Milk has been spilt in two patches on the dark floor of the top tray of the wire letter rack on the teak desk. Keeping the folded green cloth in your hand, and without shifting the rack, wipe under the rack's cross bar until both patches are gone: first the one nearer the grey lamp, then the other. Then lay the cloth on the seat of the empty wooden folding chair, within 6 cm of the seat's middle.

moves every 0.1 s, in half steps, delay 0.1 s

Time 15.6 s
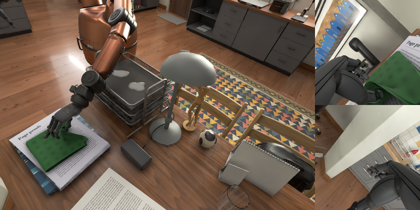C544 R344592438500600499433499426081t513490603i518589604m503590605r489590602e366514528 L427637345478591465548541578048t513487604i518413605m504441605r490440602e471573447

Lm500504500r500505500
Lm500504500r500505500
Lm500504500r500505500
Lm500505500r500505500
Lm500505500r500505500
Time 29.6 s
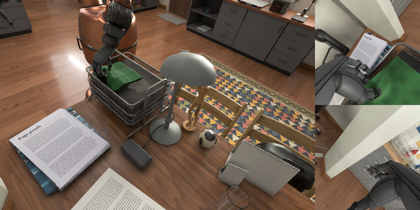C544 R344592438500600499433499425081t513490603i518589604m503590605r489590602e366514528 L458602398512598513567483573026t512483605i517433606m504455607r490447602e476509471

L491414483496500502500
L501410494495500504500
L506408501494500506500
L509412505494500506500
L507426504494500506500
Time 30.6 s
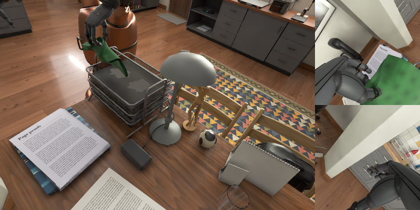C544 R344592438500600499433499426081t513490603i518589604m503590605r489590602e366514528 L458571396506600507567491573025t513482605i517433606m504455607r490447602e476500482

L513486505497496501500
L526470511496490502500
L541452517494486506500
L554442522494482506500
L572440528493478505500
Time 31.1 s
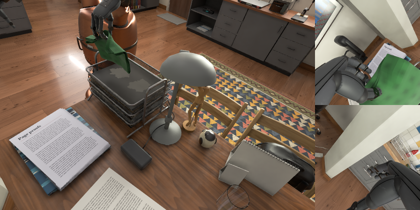C544 R344592438500600499433499426081t513490603i518589604m503590605r489590602e366514528 L466562399503600503560496580025t513482605i517433606m504455607r490447602e478496489

L586446531494474506500
L597462533496470502500
L603480534497468501500
L603492534500468500500
L603496534500468500500
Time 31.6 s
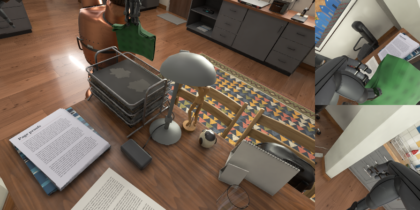C544 R344592438500600499433499426081t513490603i518589604m503590605r489590602e366514528 L491554408500600500536500593025t513482605i517433606m504455607r490447602e481491501

L605500533500468500500
L605500533501466498500
L605504533501464498500
L604510532500464500500
L600516528498464499500t499480494r500501500
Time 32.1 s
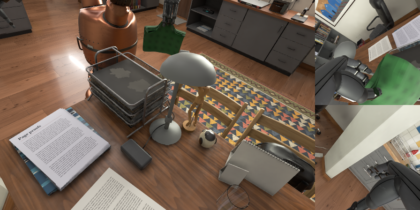C544 R344592438500600499433499426081t513490603i518589604m503590605r489590602e366514528 L520555417500600500504500600025t513482605i517433606m504455607r490447602e482491503

L594522525498464499500
L586528522498462499500
L581534519498462499500
L576538516497462498500t496482495r500499500
L571542513497462498500
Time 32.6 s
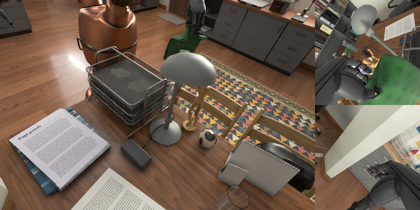C544 R344592438500600499433499426081t513490603i518589604m503590605r489590602e366514528 L543563422501600498470502595024t515481605i517433606m504455607r490448602e486494498

L567546511497462498500
L566546510498464496500
L566550513499462497500
L563556511497462498500
L557572512495466497500
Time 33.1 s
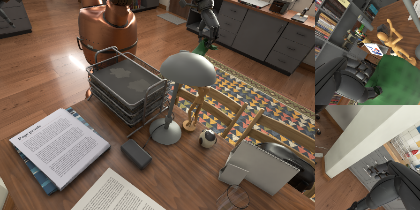C544 R344592438500600499433499425081t513490603i518589604m503590605r489590602e366514528 L561576425503600496439505579024t515481605i517433606m504455607r490447602e490500489

L548580516497470498500t494482495r500501500
L530554513499480497500
hold
L499498502498500499500
hold
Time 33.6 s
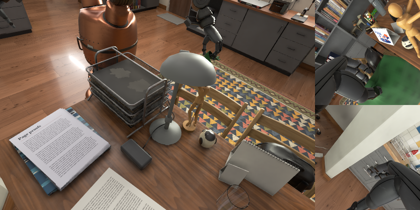C544 R344592438500600499433499425081t513490603i518589604m503590605r489590602e366514528 L568588427505600495428507569024t515481605i517433606m504455607r490448602e494505484

L500500500
hold
R500506500e500508500 L500506500e500508500
R499518502e500520500 L499518502e500520500
R500532500e500534500 L499532502e498534499
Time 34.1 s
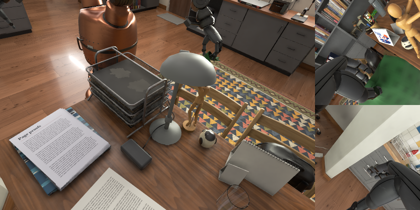C544 R344594438500600499433499426081t513490603i518589604m503590605r489590602e366516528 L567590427505600495428508569024t515481605i517433606m504455607r490448602e494507485

R500544500e500542500 L500542500e500542500
R500554500e502546497 L500552500e505546499
R499548502e501544498 L502548501e503544499
R502544501e500542500 L500544500e503542499
R502538501e500540500 L499538502e500540500
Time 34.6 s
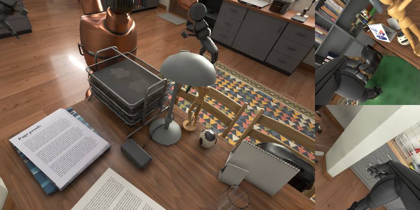C544 R344605438500600499433499425081t513490603i518589604m503590605r489590602e366525527 L568601427505600495428508569024t515481605i517433606m504455607r490448602e494517485

R500538500e500540500 L499538502e500540500
R500538500e500540500 L500538500e500540500
R500540500e500540500 L500540500e500540500
R500538500e500540500 L500538500e500540500
R499538502e500540500 L499538502e500540500
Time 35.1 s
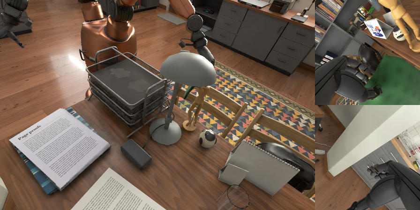C544 R344618437500600499433499425081t513490603i518589604m503590605r489590602e366538527 L567613427505600495428507569024t515481605i517433606m504455607r490448602e495530485

R499540502e500540500 L499538502e500540500
R500538500e500540500 L500538500e500540500
R500534500e499540502 L500534500e498540499
R500526500e500536504 L500526500e495536501
Re498520503 L500512500t494481495r500499500
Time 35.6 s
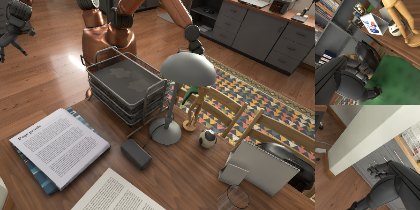C544 R344627438500600499433499426081t513490603i518589604m503590605r489590602e366549528 L567623427505600495428507569024t515481605i517433606m504455607r490448602e494540485

hold
hold
hold
hold
L498516508498498499500
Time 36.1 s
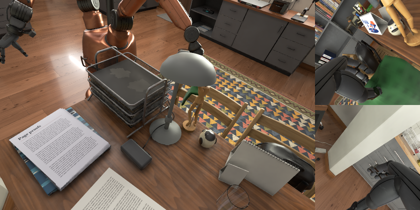C544 R344627437500600499433499426081t513490603i518589604m503590605r489590602e366549528 L567623427505600495428508569025t514482605i517433606m504455607r490447602e494541485

L496532511
L496534511499498497500
L497526510498498496500
L498522508
L498522508498498499500
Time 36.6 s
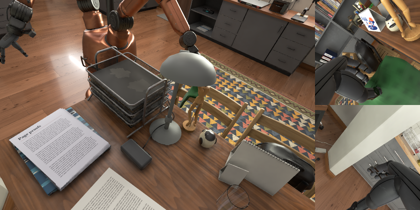C544 R344627438500600499433499426081t513490603i518589604m503590605r489590602e366549528 L567631429508599493427510568025t514482605i517433606m504455607r490447602e498541488

L495526509
L494530510502498501500e540510535
L497524510498498499500e547512546
L496532511496498495500e557520554
L494548515494498494500
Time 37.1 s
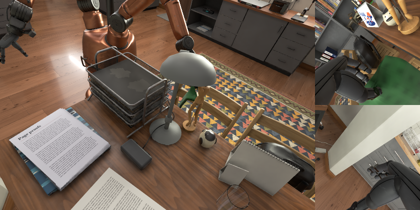C544 R344627438500600499433499426081t513490603i518589604m503590605r489590602e366549528 L566639432510599493426512566025t514482605i517433606m504455607r490447602e510545499

L488564516492498493500e559544539
L485580519492498493500e553554524
L484594521491498492500e551564511
L481600521492498491500e548570498
L478602522492498491500e541574485
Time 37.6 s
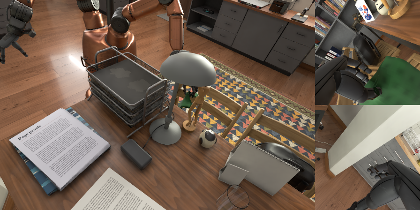C544 R344627438500600499433499425081t513490603i518589604m503590605r489590602e366549528 L562661437517598486426522563025t513482605i517433606m504455607r490447602e524560504

L478602522492500491500e532578472
L476604521492500491500e524582463
L477604519493500492500e516588456
L481602517493500492500e513592461
L489592512494500494500
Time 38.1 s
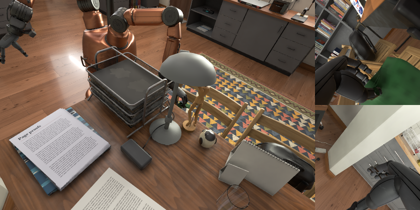C544 R344627438500600499433499426081t513490603i518589604m503590605r489590602e366549528 L557689442525595479428532561025t513482605i517433606m504455607r490447602e530582495

L497578505498500496500
L515556490
L531536474
L540526467
L540526467
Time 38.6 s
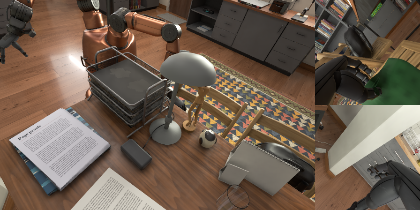C544 R344627438500600499433499426081t513490603i518589604m503590605r489590602e366549528 L561703439526594478428534561025t513482605i517433606m504455607r490447602e531596492

L537532468
L535536472
L535536472
L535534472e492556493
L537532468e490558494
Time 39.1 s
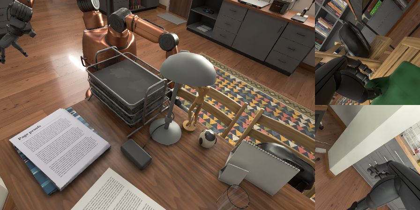C544 R344627438500600499433499425081t513490603i518589604m503590605r489590602e366549528 L571713430526594478428534561025t513482605i517433606m504455607r490447602e529611489

L539532469
L535534472
L531538474
L524536482
L517532487
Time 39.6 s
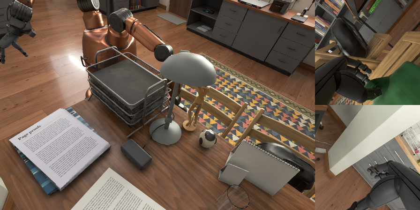C544 R344627438500600499433499426081t513490603i518589604m503590605r489590602e366549528 L580723422526594478428534561025t513482605i517433606m504455607r490447602e523628487

L509526492
L506518494
L504508498
hold
L500500500
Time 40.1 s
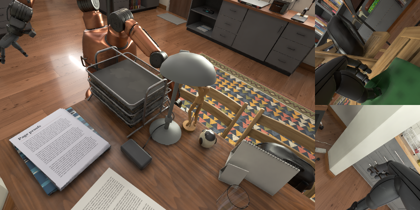C544 R344627438500600499433499426081t513490603i518589604m503590605r489590602e366549528 L582727421526594478428534561025t513482605i517433606m504455607r490447602e519636486

hold
hold
Lt496484496m501515492r500501500
Lt498494499m500506497
Lt500501500i500499500m500499500r500499500
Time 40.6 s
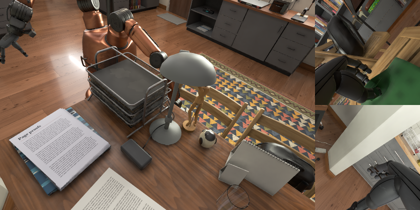C544 R344627438500600499433499426081t513490603i518589604m503590605r489590602e366549528 L582727421526594478428534561025t513482605i517433606m503455607r490448602e519636486

Lt500503500i500497500m500497500r500496500
Lt500505500i500494500m500496500r500494500
Lt500513499i500486499m500475498r500483500
Lt500514499i500486499m501473498r500484501
Lt500509499i500493499m501481498r500486500
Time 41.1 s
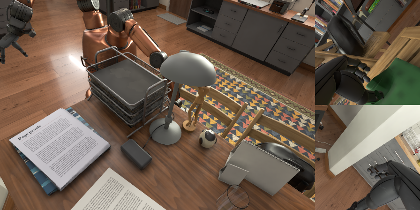C544 R344627438500600499433499426081t513490603i518589604m503590605r489590602e366549528 L582727421526594478428534561055t513494605i517420606m503434606r490432602e519636486

Li500502500m501490499r500492500
Li500507500m500496500r500495500
hold
hold
Lt500500501
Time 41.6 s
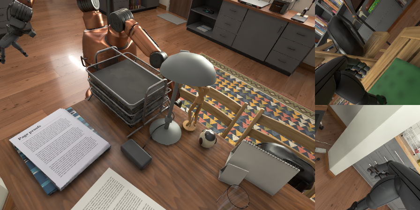C544 R344627438500600499433499426081t513490603i518589604m503590605r489590602e366549528 L582727421526594478428534561061t513498604i517424605m504424605r490424602e519636486

hold
Lt500499500
hold
L500498500
L503486499
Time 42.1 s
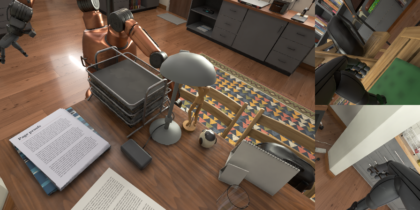C544 R344627438500600499433499426081t513490603i518589604m503590605r489590602e366549528 L582727421526594478428534561060t513497604i517425605m504424605r490424602e519636486

L504470498
L504450498
L502436497
L498424503
L490416510
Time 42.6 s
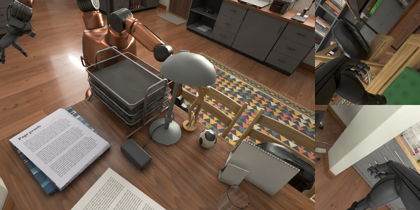C544 R344627437500600499433499426081t513490603i518589604m503590605r489590602e366549528 L582713421526594478428534561060t513497604i517425605m504424606r490424602e526619485

L482412515e524392511
L478416517e517400514
L479424516
L481434512
L484446512
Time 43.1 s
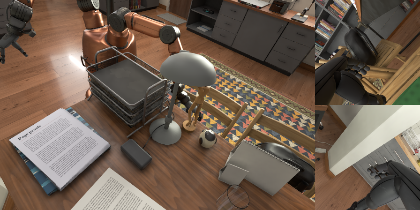C544 R344627438500600499433499426081t513490603i518589604m503590605r489590602e366549528 L577692425526594478428534561060t513497604i517425605m504424606r490424602e529593488

L488456509
L492470507
L494480506
L498490503
hold
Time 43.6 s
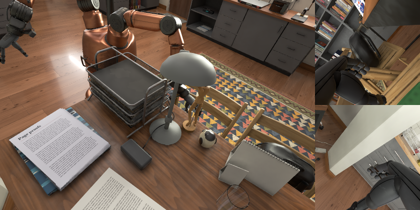C544 R344627438500600499433499426081t513490603i518589604m503590605r489590602e366549528 L575685427526594478428534561060t513497604i517425605m504424606r490424602e528585489

L500498500
hold
hold
hold
hold
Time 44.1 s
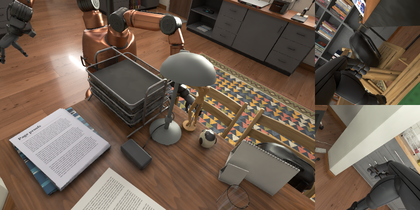C544 R344627438500600499433499426081t513490603i518589604m503590605r489590602e366549528 L575685427526594478428534561060t513497604i517425605m504424606r490424602e528585489

hold
hold
hold
hold
hold
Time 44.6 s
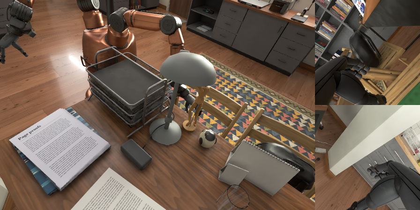C544 R344627438500600499433499426081t513490603i518589604m503590605r489590602e366549528 L575685427526594478428534561060t513497604i517425605m504424606r490424602e528585489

hold
hold
hold
hold
hold
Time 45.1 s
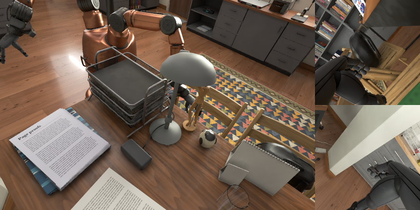C544 R344627438500600499433499426081t513490603i518589604m503590605r489590602e366549528 L575685427526594478428534561060t513497604i517425605m504424606r490424602e528585489

done
